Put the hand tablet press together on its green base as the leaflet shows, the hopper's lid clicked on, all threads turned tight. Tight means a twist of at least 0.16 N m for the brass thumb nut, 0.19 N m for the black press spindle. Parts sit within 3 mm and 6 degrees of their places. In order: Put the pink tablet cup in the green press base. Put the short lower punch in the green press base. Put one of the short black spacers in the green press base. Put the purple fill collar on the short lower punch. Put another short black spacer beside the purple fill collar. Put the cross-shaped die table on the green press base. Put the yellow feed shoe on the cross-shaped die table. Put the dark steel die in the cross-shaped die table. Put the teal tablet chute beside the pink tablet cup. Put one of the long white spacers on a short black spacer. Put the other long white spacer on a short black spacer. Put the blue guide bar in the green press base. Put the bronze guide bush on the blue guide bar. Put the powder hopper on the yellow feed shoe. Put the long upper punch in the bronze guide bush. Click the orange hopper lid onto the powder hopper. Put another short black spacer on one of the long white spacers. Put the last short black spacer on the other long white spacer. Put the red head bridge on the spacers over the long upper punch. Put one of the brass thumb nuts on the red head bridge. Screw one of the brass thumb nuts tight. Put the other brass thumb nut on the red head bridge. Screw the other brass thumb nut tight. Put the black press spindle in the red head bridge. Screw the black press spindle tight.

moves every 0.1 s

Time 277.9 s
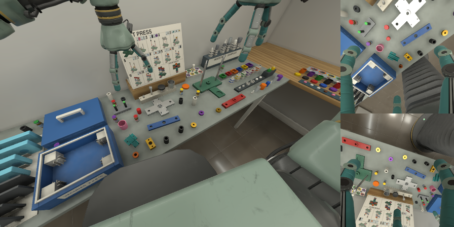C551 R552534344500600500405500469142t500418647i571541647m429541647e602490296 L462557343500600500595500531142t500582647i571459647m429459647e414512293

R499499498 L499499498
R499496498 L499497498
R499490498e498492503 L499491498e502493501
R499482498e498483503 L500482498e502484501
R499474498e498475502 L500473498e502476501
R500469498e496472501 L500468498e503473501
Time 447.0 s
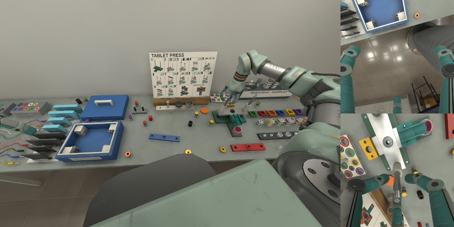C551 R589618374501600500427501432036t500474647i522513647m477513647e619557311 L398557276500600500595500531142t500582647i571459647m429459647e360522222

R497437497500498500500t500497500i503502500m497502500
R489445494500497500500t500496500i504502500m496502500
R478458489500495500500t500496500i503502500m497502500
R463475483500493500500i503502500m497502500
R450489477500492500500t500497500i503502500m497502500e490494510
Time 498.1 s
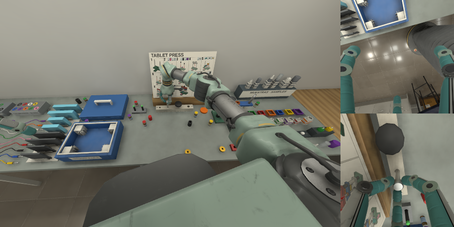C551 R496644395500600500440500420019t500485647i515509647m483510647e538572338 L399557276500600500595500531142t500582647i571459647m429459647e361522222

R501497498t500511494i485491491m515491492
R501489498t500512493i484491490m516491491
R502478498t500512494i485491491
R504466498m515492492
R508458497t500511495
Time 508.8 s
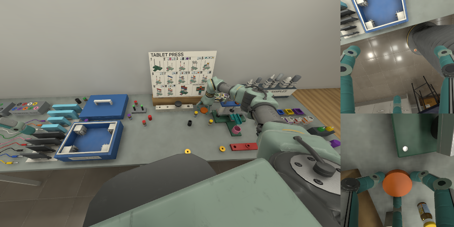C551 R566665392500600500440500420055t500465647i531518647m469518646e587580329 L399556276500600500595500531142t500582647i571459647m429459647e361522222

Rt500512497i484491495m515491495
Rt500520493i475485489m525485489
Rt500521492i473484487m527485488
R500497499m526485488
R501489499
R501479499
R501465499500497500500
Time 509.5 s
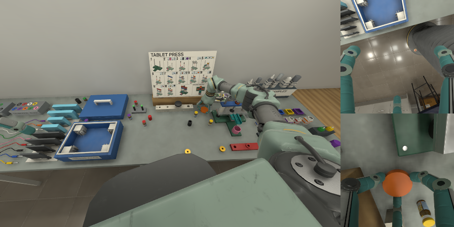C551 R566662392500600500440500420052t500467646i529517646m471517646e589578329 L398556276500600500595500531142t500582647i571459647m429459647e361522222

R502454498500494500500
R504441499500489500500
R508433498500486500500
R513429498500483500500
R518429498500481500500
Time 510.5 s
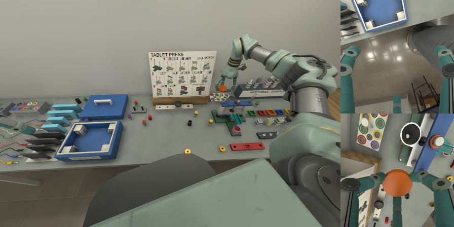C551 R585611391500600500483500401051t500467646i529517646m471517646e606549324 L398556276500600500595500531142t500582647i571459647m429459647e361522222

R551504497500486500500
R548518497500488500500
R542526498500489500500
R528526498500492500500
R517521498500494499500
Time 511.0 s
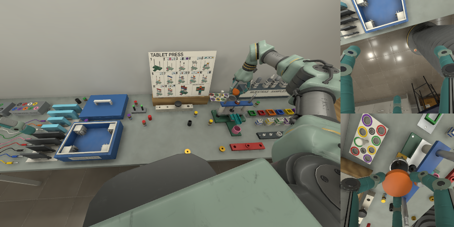C551 R605618391499600500502500400051t500467646i529517646m471517646e609552321 L398556276500600500595500531142t500582647i571459647m429459647e360522222

R506512498
hold
R499499498501500500500
hold
Ri475483487
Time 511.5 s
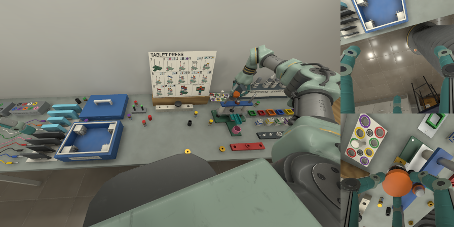C551 R607622391500600500505500400051t500467646i529517646m471517646e610554320 L398556276500600500595500531142t500582647i571459647m429459647e361522222

R500499499
R499502500499500497500
R497506500497500494500
R495510500496500492500
R495512500495500492500
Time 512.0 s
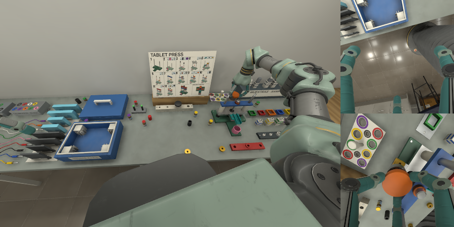C551 R606624391506600497505497400051t500466646i530517646m471517646e606555323 L398556276500600500595500531142t500582647i571459647m429459647e360522222

R496511500496500492500
R497509500496500493500
R499507499
R499505498
R502503497
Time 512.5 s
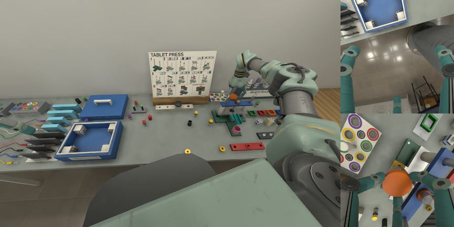C551 R606629391515599492504491401051t500466646i530517646m471517646e601557327 L398556276500600500595500531142t500582647i571459647m429459647e361522222

R502501497
R503499497
R502498497501500501500
R502499497503500505500
R503500497504500508500
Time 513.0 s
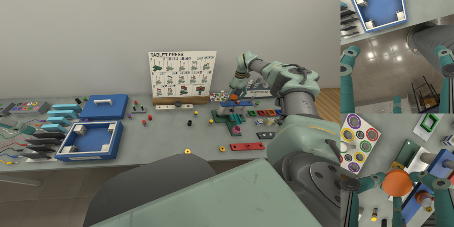C551 R607630391514599493505492400051t500466646i529517646m471517646e603557325 L398556276500600500595500531142t500582647i571459647m429459647e361522222

R503501497505500510500
R502501497505500509500
R500502498504500507500
R499502499502500504500
R498501499501500502500
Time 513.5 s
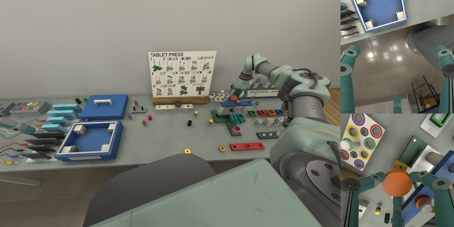C551 R607632391500600499505499400051t500466646i529517646m471517646e607559322 L398556276500600500595500531142t500582647i571459647m429459647e360522222

hold
hold
hold
hold
hold
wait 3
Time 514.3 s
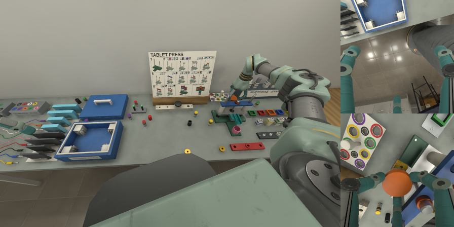C551 R607632391499600500505500400051t500466646i530517646m471517646e608559321 L398556276500600500595500531142t500582647i571459647m429459647e361522222

R499502498t500523491i472482486m527484487
R499505498t500524490i471482485m528484486
R499507498
R500509498
R500511498
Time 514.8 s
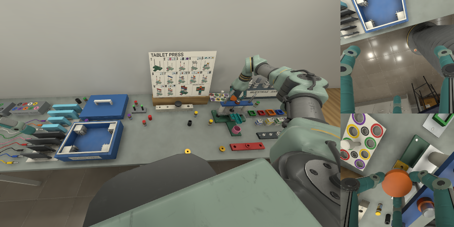C551 R607633392500600500505500400051t500466646i530516646m472516645e608560322 L398556276500600500595500531142t500582647i571459647m429459647e361522223

R500512498
R500510497m526484488
Ri470485486m527485487
hold
hold
R501502497
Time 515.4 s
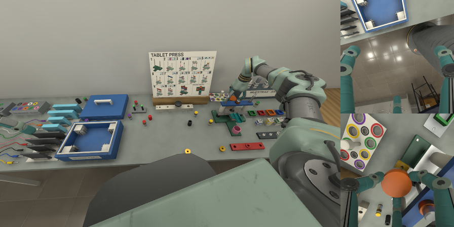C551 R607634392500600501505501400051t500465646i530515645m472515644e607561322 L398556277500600500595500531142t500582647i571459647m429459647e361522223

R501496497
R501491497
R501488497
R500490498
hold
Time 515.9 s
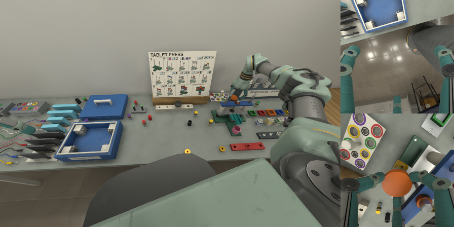C551 R607631391500600500505500400051t500465646i529516646m472516645e608558321 L398556276500600500595500531142t500582647i571459647m429459647e360522222

hold
hold
hold
R500503498
R500507498
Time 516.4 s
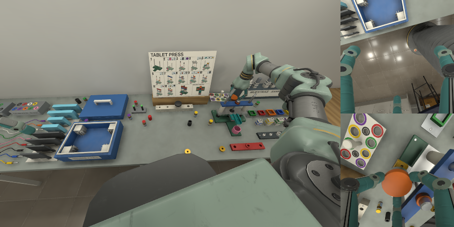C551 R607631391499600500505500400051t500466646i530516645m472516645e608558321 L398556276500600500595500531142t500582647i571459647m429459647e361522222

R500510498
R499512498
R500514499
R500517499
R500518499
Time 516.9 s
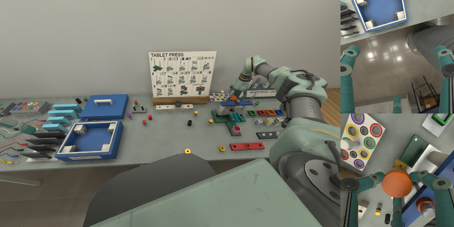C551 R607633392500600500505500400051t500465646i530516645m473516644e607560323 L398556277500600500595500531142t500582647i571459647m429459647e361522224

R500519498
R501518498
hold
hold
hold
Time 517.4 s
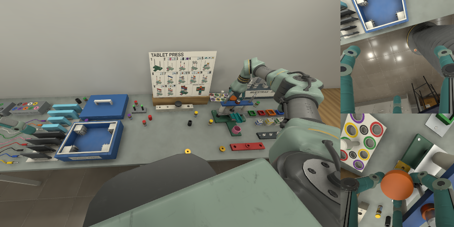C551 R607636392499600501505501400048t500465646i528516645m475515643e607562323 L398556277500600500595500531142t500582647i571459647m429459647e361522223

hold
R502503496
R502498496
R503493496
R502489497
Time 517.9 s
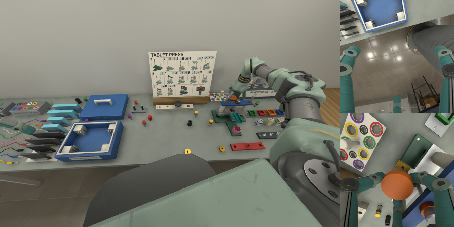C551 R607635391499600500505500400049t500466645i528517645m475516643e607561322 L398556276500600500595500531142t500582647i571459647m429459647e361522222

R502486497
R501486497
R501489497
hold
R500497498
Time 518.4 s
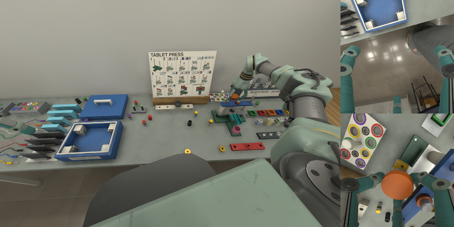C551 R607631391499600500505500400049t500466645i527517645m474516644e609559321 L398556276500600500595500531142t500582647i571459647m429459647e361522222

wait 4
R499498499
Rt500524491i472482485m526484487
R499498499
hold
hold
R498500497
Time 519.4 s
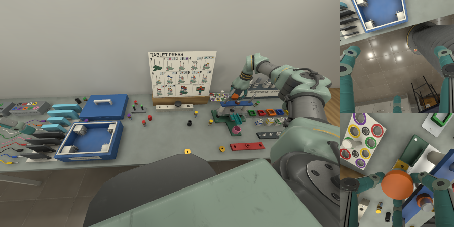C551 R607631391499600500505500400049t500466645i527517645m474516644e608559321 L398556276500600500595500531142t500582647i571459647m429459647e361522222

R498501496
R498501496
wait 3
R499499498
hold
R497499499
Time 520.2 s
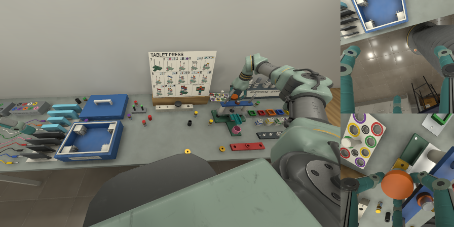C551 R606631390500600500505500400048t500466646i528517645m475516644e609559321 L398556276500600500595500531142t500582647i571459647m429459647e361522222

R496499501
R496500501
hold
R498501499
R498501499
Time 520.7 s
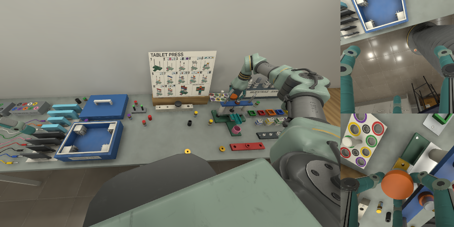C551 R605631391500600500505500400048t500466645i528517645m475516644e608559322 L398556276500600500595500531142t500582647i571459647m429459647e361522223

R498502500500500501500
R498502500
R497502500
hold
R498502499
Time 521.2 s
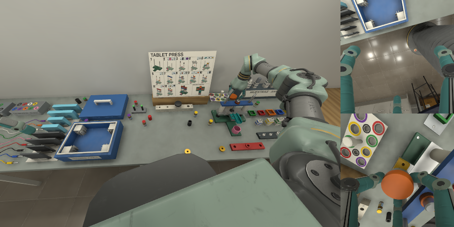C551 R605632392499600499505499400048t500466646i528517645m475516644e607559322 L398556277500600500595500531142t500582647i571459647m429459647e361522223

R498503499
hold
hold
hold
R499497499
R499494499
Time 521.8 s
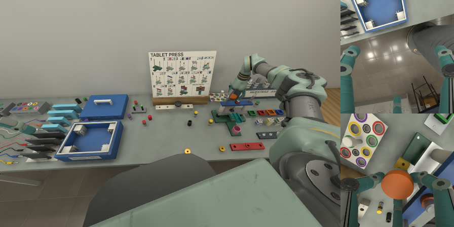C551 R605632392500600499505499400048t500466646i528517645m475516644e606559323 L398556277500600500595500531142t500582647i571459647m429459647e361522223

R498494500
hold
hold
R498497499
hold
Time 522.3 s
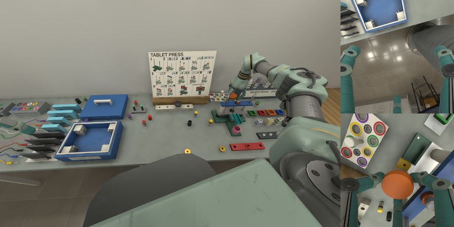C551 R604631392499600499505499400049t500466646i528517645m475516644e606559322 L398556276500600500595500531142t500582647i571459647m429459647e360522222

hold
hold
hold
hold
R501498497
R502498497
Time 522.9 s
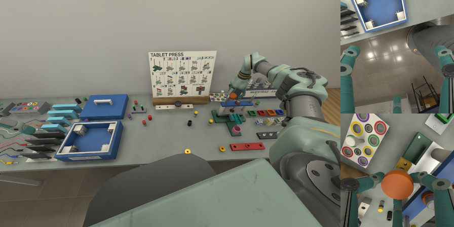C551 R604631392499600500505500400049t500466646i528517645m475516644e607559322 L398556276500600500595500531142t500582647i571459647m429459647e361522222

hold
hold
hold
R500497498t500524492i472482485m526483486
R501497497
R502497496
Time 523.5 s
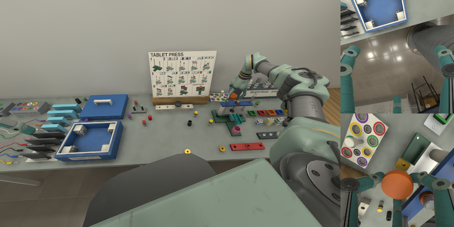C551 R605630391499600500505500400049t500465646i527517645m474515644e607559322 L398556276500600500595500531142t500582647i571459647m429459647e361522222

R502498497
R501499498
R500500498
R499500499
hold
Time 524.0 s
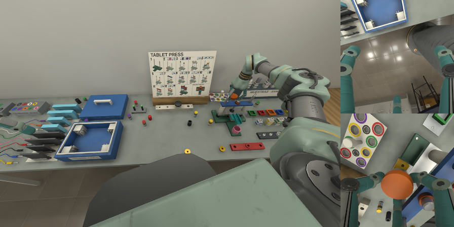C551 R606631391499600500505500400049t500465646i527517645m474515644e607559322 L398556276500600500595500531142t500582647i571459647m429459647e361522222

R498498499
R498498498
R499498497
R500498497
R501498497
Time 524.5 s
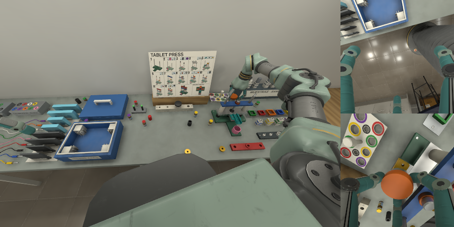C551 R605631391499600500505500400049t500465646i527517645m474515644e608559321 L398556276500600500595500531142t500582647i571459647m429459647e361522222

hold
R501498498
R501498499
R500498500
hold
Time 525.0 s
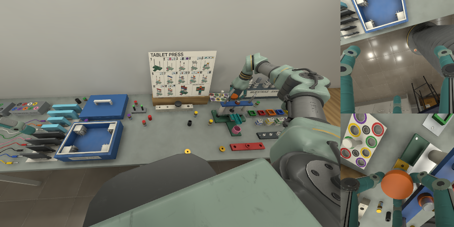C551 R606631391499600500505500400049t500465646i527517645m474515644e608559321 L398556276500600500595500531142t500582647i571459647m429459647e361522222

R498499499
hold
R499500498
hold
R499500498
hold
Ri473481485m526484485
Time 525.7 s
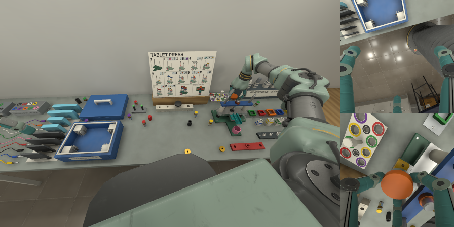C551 R606631391499600500505500400048t500465646i528516645m475515644e607559322 L398556276500600500595500531142t500582647i571459647m429459647e361522222

hold
hold
R500501498500500501500
R501501497501500501500
R501501497502500502500i471483485m525484486
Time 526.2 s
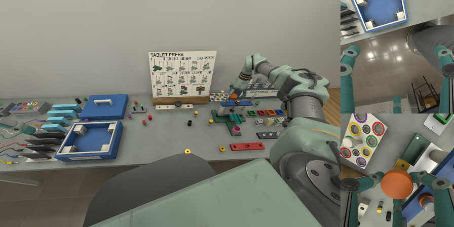C551 R606631391498600500505500400048t500465646i529515645m476515643e608559322 L398556276500600500595500531142t500582647i571459647m429459647e361522222

R501502496503500502500
hold
R501503497
hold
R500503498
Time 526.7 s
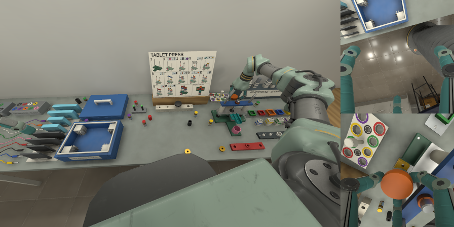C551 R606631391496600503505503400048t500465646i528515645m475515643e610559320 L398556276500600500595500531142t500582647i571459647m429459647e361522223

R500503498500500500500
hold
hold
R500499497500500499500
R499496497500500498500
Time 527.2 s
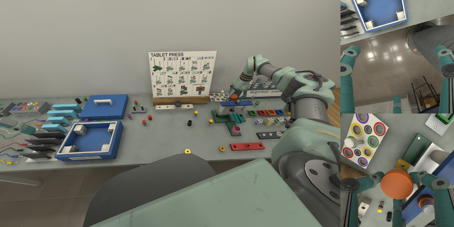C551 R606631391497600503505503400048t500465646i528515645m475515643e610559320 L398556276500600500595500531142t500582647i571459647m429459647e361522223

R498495497501500495500
R497497497502500493500
R495497497502500491500i471484485m524483486
R495498496502500491500
R495499497502499492500
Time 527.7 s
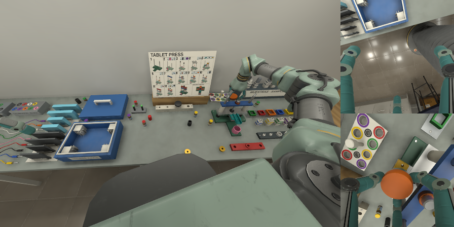C551 R604631390508600505506505400048t500465646i528516645m475514644e611558318 L398556276500600500595500531142t500582647i571459647m429459647e360522222

R497500498502499494500
R498501499
R499502498
R499502498
R498501498
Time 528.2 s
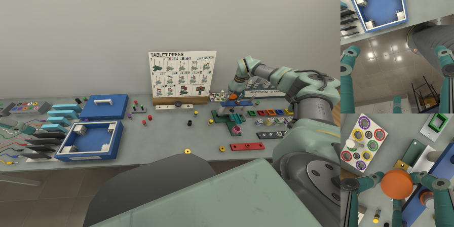C551 R604631390513599507507506400048t500465646i528516645m475514644e612558318 L398556276500600500595500531142t500582647i571459647m429459647e361522223

R498501498
R498501498
R498501498
hold
R497498498i472483486m525485487
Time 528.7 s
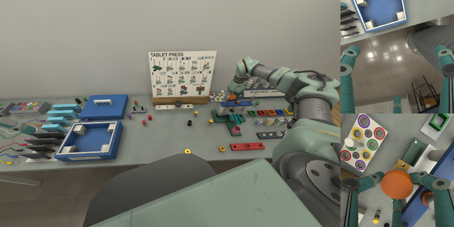C551 R603632390513599507507506400048t500465646i528516645m475514644e611558318 L398556276500600500595500531142t500582647i571459647m429459647e360522222

R497498499
R497499499
R498500499
hold
hold
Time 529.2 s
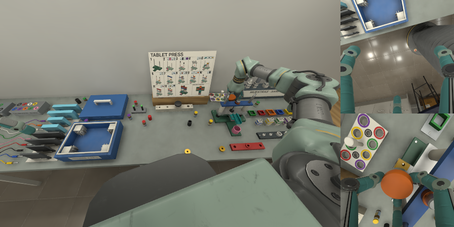C551 R603633390514599507507506400048t500465646i528516645m475515644e611558319 L398556276500600500595500531142t500582647i571459647m429459647e360522222

hold
R501498498500500504500
R504498498500500507500
R506498499500500510500
R505498499499500511500
R505499499499500511500
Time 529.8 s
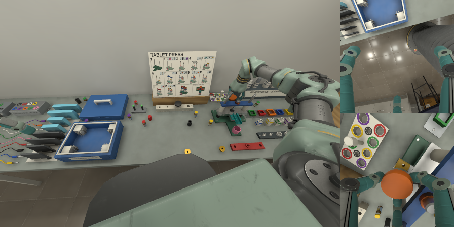C551 R604633390503600506506506400048t500465646i528516645m475515644e612559317 L398556276500600500595500531142t500582647i571459647m429459647e360522222

R505499499500500510500
R503500498500500507500
R501501498
R500502498m525483486
hold
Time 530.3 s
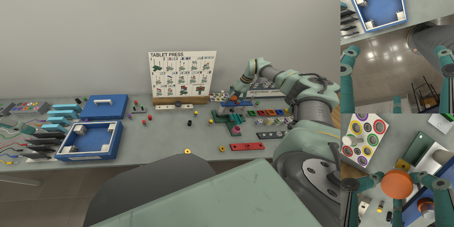C551 R606634390493600506505506400048t500465646i528516645m475515644e612560317 L398556276500600500595500531142t500582647i571459647m429459647e360522222

R499501499
hold
R499500498
hold
hold
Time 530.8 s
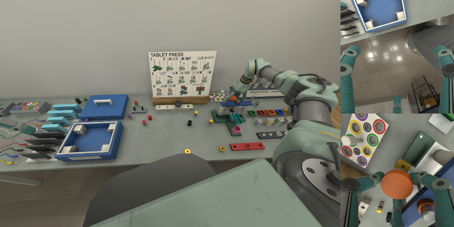C551 R606634390494600506505506400048t500465646i528516645m475515644e612561317 L398556276500600500595500531142t500582647i571459647m429459647e361522223

hold
Rt500513496i485490494m514491494
R500499499500501501500t500500501i499500500m501500500
Rt500499500i501501500m499501500
R500500498500500500500t500498500i502501500m498501500
Rt500497499i502502500m497501500
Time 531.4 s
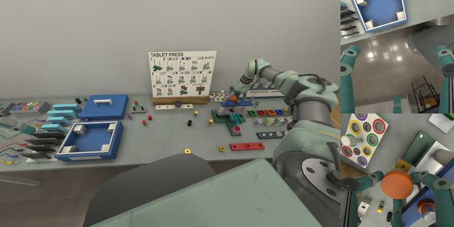C551 R605635390493600506505506400054t500462647i530518646m472516644e612561317 L398556276500600500595500531142t500582647i571459647m429459647e361522223

R500499499t500494500i506503500m493504501
R500497500499500499500i508504501m492504502
R501495500498500498500t500497500i508504501m493504502
R501493500497500497500i504502501
R501493500497500496500i500501500
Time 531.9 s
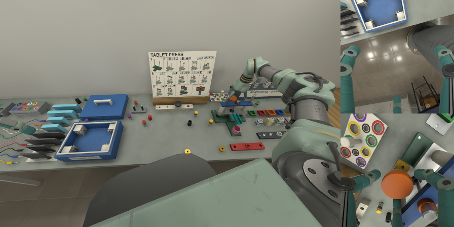C551 R606634390496600503505503400070t500457646i538522647m464521646e611560319 L398556276500600500595500531142t500582647i571459647m429459647e361522222

R501494500497500496500i499500500m499501500
R501494499497500497500
R500490499498500498500
R500485499
R500483498
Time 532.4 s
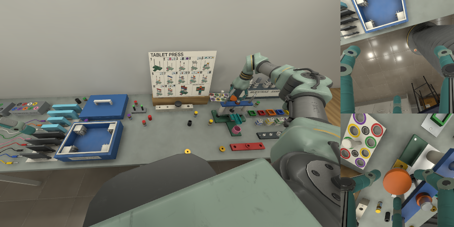C551 R607630391500600500505500400070t500457646i538522647m463521646e608558321 L398556276500600500595500531142t500582647i571459647m429459647e361522222

R500484498
R500489498
hold
hold
Rt500504500i496498500m503498500
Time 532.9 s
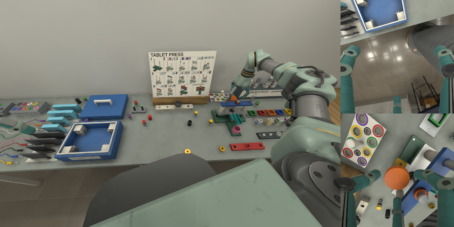C551 R607626390500600499505499400070t500457646i537522647m463521646e609556321 L398556276500600500595500531142t500582647i571459647m429459647e361522222

Rt500512500i490494500m510494500
Rt500512500i490494500m510494500
Rt500512500i490494500m510494500
Rt500512500i489494500m510494500
Rt500512500i489494500m510494500
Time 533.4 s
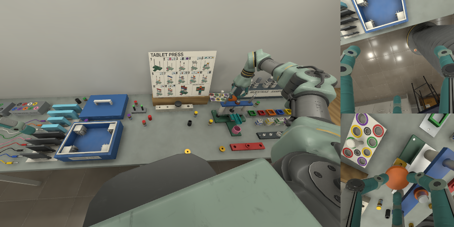C551 R607627390500600499505499400036t500475647i523513647m477513647e609556321 L398556276500600500595500531142t500582647i571459647m429459647e361522222

Rt500512500i489494500m510494500
Rt500502499i497498499m503498499
Rt500510496i487492494m513493494
Rt500502500i497498500m503498500
Rt500509497i489494495m511494495
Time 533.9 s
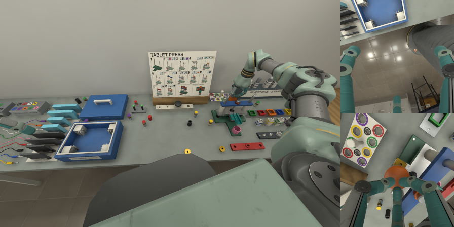C551 R607627390500600499505499400011t500486645i511507645m489507645e609556321 L398556276500600500595500531142t500582647i571459647m429459647e361522222

Rt500498502i502501502m497501502
Rt500503499i496498498m504498498
Rt500508496i489493494m511494494
Rt500500501i500500501m500500501
Rt500503499i496498498m504498498
Rt500495503i506504504m494504504
